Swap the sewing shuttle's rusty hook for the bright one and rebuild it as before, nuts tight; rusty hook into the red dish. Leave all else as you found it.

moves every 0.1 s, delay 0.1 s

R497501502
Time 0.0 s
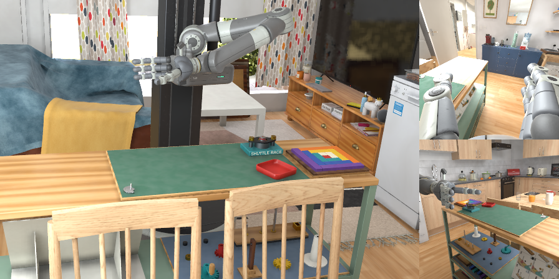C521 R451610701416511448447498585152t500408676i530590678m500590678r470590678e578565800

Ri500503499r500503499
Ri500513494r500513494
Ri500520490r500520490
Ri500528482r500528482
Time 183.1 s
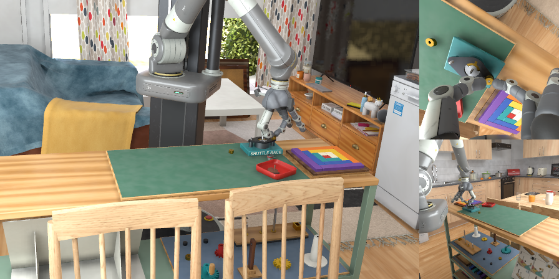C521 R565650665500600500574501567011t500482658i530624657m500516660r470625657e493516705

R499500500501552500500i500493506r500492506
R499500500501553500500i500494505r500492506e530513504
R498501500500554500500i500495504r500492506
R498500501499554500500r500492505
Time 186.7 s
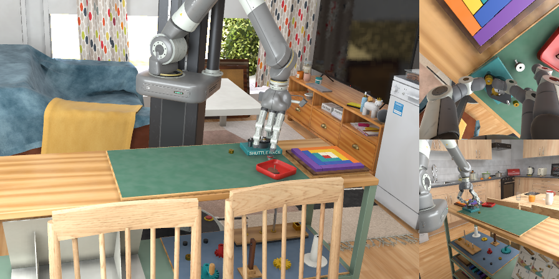C521 R565650665500600500468500405012t500481658i530597675m500516660r470595676e507515722

R499500500500452500500i500503498m500501500r500504498
R498500500500453500500i500515491r500515492
R499500501500453500500i500518489r500517491
R499500501500453500500i500519488r500516490
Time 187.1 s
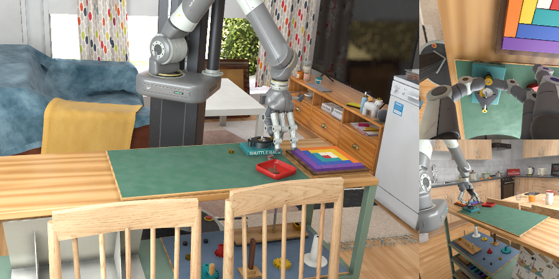C521 R565650665500600500541500409014t500480658i530601673m500518660r470599674e503515718

R499500500500452500500i500513491r500514490
R499500501500452500500i500509493r500513490
R498501501501453500500i500505495r500509493
R498501501501453500500r500505496
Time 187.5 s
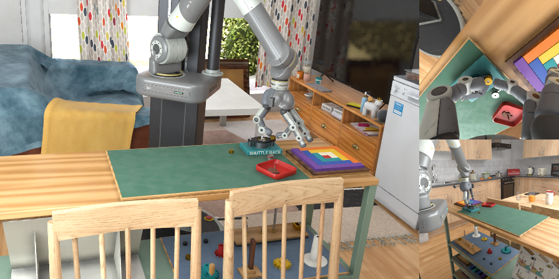C521 R566650665500600499587500452015t500480658i530620661m500518660r470617663e498515713

R499500500500453500500i500502498r500502498
R499500501500453499500e510515482
R498500501500453499500i500501499r500501499
R498500501500456500500t500504500m500496500
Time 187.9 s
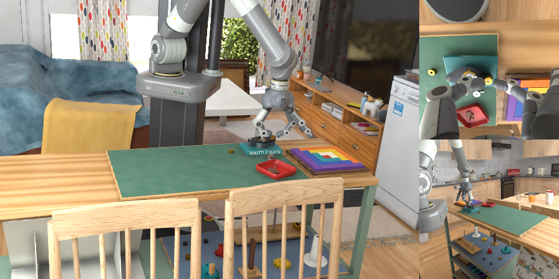C521 R566650665500600500595500531015t500480658i530624657m500518660r470624657e495515708

R498500501500473500500t500505500m500495500
R499500501500490500500m500495500
R499500501500498500500t500499500m500499500
R499501501500503500500t500501498i500498502m500496497r500497503
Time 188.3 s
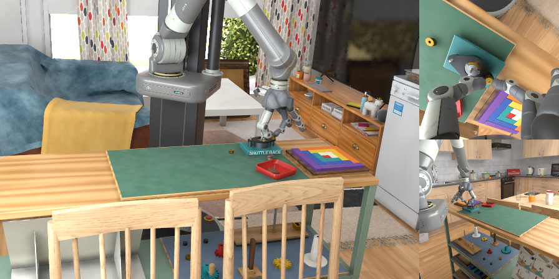C521 R565650665500600500573500568011t500482658i530624657m500516661r470625657e492516705

R499501500500522500500t500502498i500495504r500494505
R499501500500543500500t500503498i500494505m500496498r500493506
R499501500500552499500i500492506r500492506
R499501501500554499500i500493505r500492506
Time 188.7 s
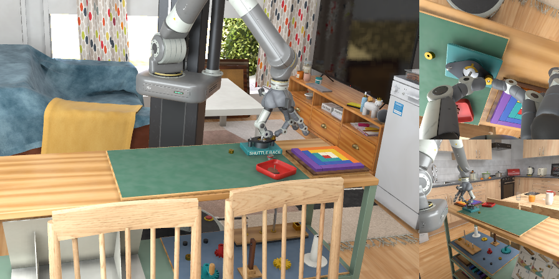C521 R565650665500600500591500541011t500481658i530620660m500515660r470620661e494516707

R499500501500553500500i500494505r500492506
R499500501500553500500i500495504r500492505
R499501500500553500500i500495504r500493505
R498501500500553500500i500493505r500495503e530514505
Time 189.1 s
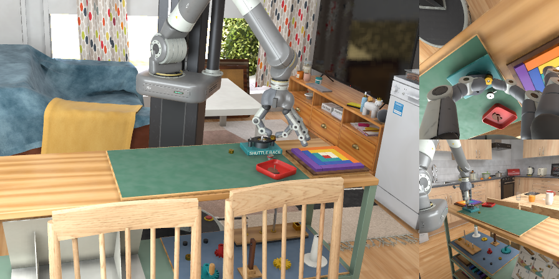C521 R565650665500600500592500460010t500481658i530613666m500515660r470611668e498515712

R498501500500554499500
R499501501500550499500
R499501501500530500500
R498501500500510500500
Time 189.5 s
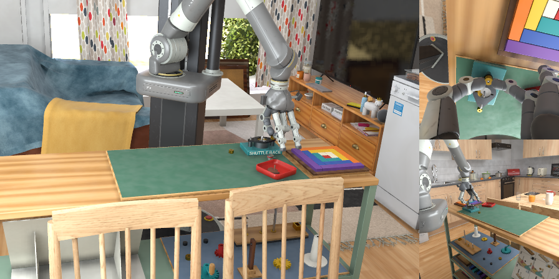C521 R565650665500600500535500406010t500481658i530607670m500515660r470606671e503515718

Ri500498501r500499500
hold
Rt500504498m500495498
R498501500500500500500t500506498i500496502m500493497r500497502
R498501500500501500500t500506497i500495503r500495503
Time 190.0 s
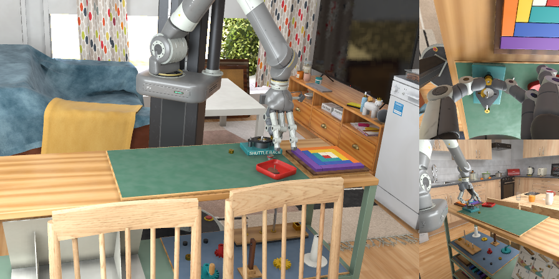C521 R566650665500600500527500404010t500481658i530605671m500515660r470605671e504515718

Ri500494503r500494504
R498501500500505500500i500494503m500492496r500493503
R498501500500522500500
R498501501500539500500i500496502r500496502
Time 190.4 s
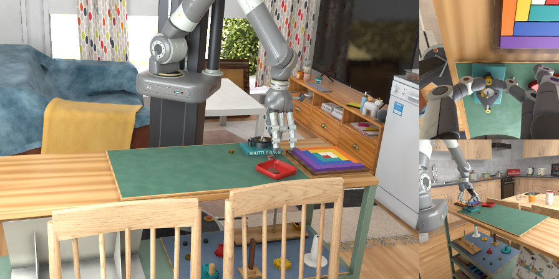C521 R565650665500600500523500403010t500481658i530599674m500515660r470599674e504515719

R499501501500547500500
R499501501500547500500
R498501501500536500500
R498501501500522499500
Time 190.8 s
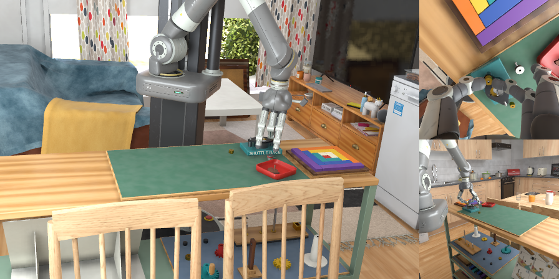C521 R565650665500600500468500405010t500481658i530596676m500515660r470595676e507515723

R499501501500511499500
hold
hold
hold
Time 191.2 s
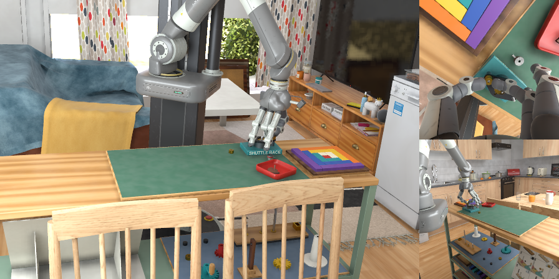C521 R565650665500600500441501420010t500482658i530595676m500515660r470595676e508515724

hold
R499501501500500500500t500503499m500496499
Rt500501500m500499500
Rt500498500m500502500
Rt500497500m500503500
hold
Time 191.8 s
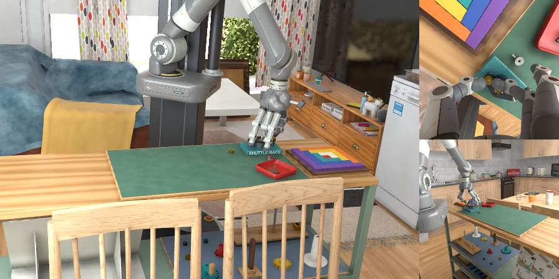C521 R565650665500600500440500420011t500481658i530595676m500515660r470595676e508515724

hold
Ri500510495m500501500r500510495
Ri500517491m500501500r500517491
Ri500520487r500520488
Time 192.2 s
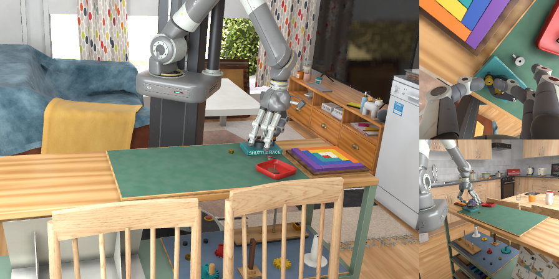C521 R565650665500600500441500420016t500479658i530600674m500518660r470599674e509516724

Ri500518487r500516489
R498498500r500512490
R498494500i500509493r500510492
R495492499499496500500i500505496m500501500
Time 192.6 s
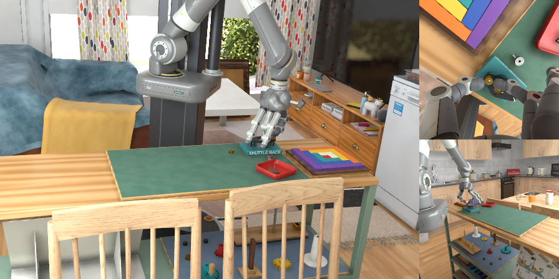C521 R565649665500600500441500419017t500479658i530620661m500519660r470619662e508515724

R488490498499488500500r500504497
R477492495500477500500i500502498
R465496490500464500500
R457502488500457500500i500501499
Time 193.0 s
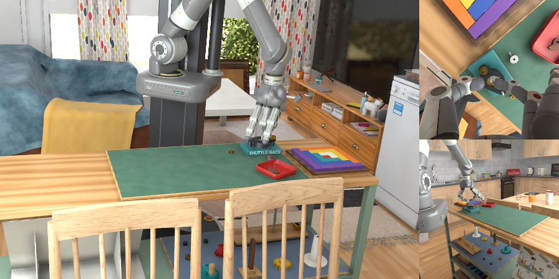C521 R558646663500600499464500407018t500479658i530624657m500519660r470625657e503512724

R456507488500455500500e495506479
R457512489500455500500
R459516490500456500500
R460518489500459500500
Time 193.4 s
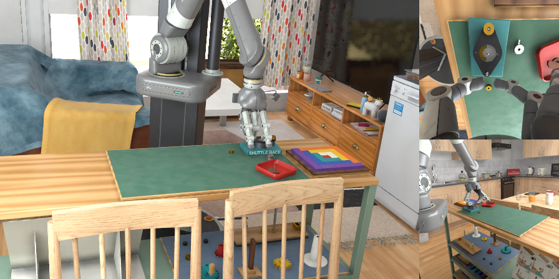C521 R540649658501600499532499405018t500479658i530625657m500519660r470625657e493509718

R469515492500469500500
R481510496499481500500
R491506499499491500500
R496503500500497500500
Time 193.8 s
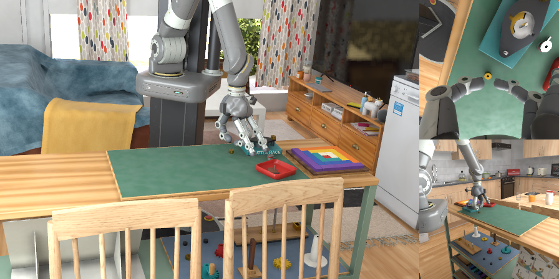C521 R529655654501600499566499425018t500479658i530625657m500519660r470625657e486510712

R498502500
hold
hold
hold
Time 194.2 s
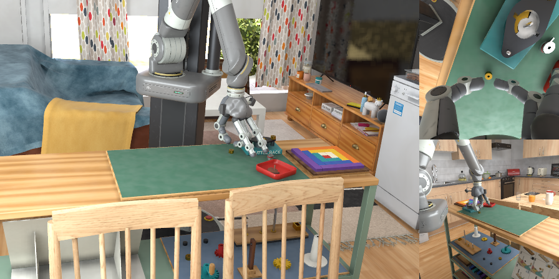C521 R529656654501600499568499427018t500479658i530625657m500519660r470625657e486510711

R498503500
R498507500
R499509501
R499509501
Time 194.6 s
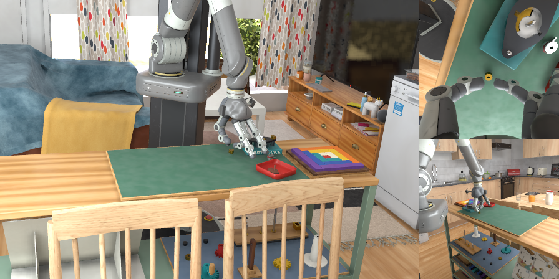C521 R529657654501600499568499427018t500479658i530625657m500519660r470625657e487511710

R499508501
R498507500
R498505500500500500500
R498503501
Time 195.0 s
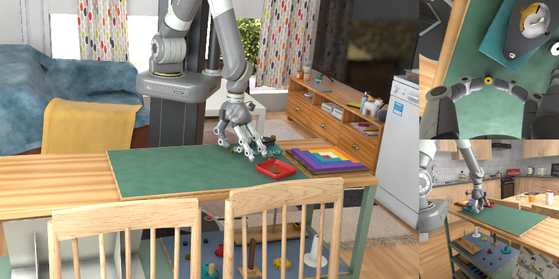C521 R529661654501600499568499427018t500479658i530625657m500519660r470625657e488512708

R499502501
hold
hold
Rt500504500m500496500
Rt500505500m500495500
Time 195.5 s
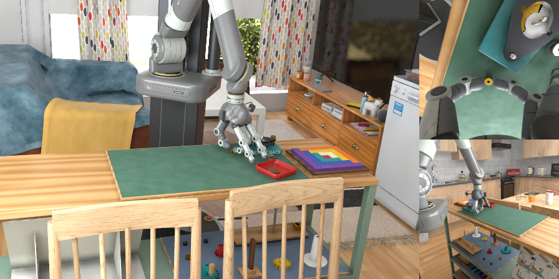C521 R529661654501600499568499427018t500479658i530625657m500519660r470625657e488513708

Rt500505500m500495500
Rt500504500m500495500
Rt500499499m500498499
Rt500501498i500496504m500495497r500498502
Ri500493506r500494505
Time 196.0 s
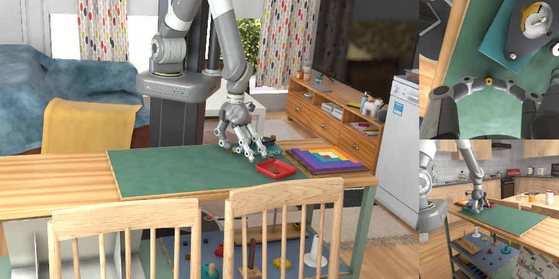C521 R529661654501600499568499427010t500482659i530625657m500516661r470625657e488513708

Rt500503498i500493506m500496498r500492506
Rt500503499i500492506r500493506
Ri500492506r500492506
Ri500492506r500492506
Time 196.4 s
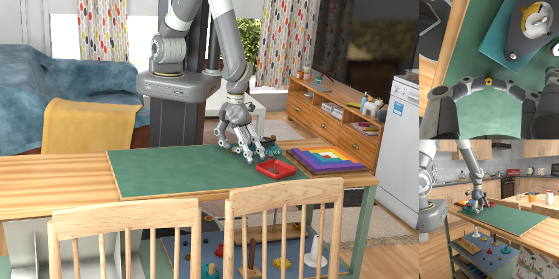C521 R529661654501600499568499427010t500481658i530616664m500515660r470617663e488513708

R498500500i500493505r500496503
R498498500r500497502
R499494500
R499487501500498500500
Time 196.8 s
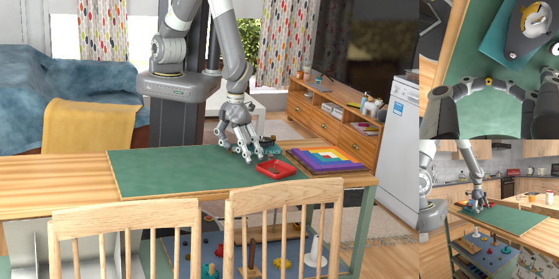C521 R529660654501600499568499427010t500482658i530609669m500515660r470611668e488513708

R500481501500494500500
R502475502500483500500i500498501r500498501
R505472502500470500500
R507475504500459500500
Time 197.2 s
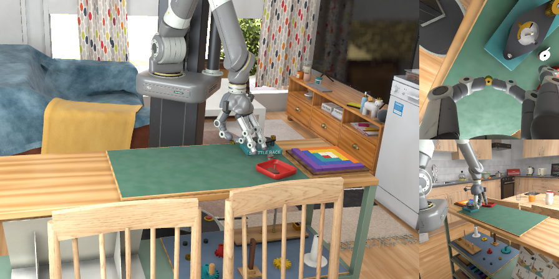C521 R530653655501600499577499436010t500482658i530608670m500515660r470609669e485509712

R508482504501453500500i500498501r500498501
R509490504501451500500
R509496504500450500500
R509499504500450500500e513512482
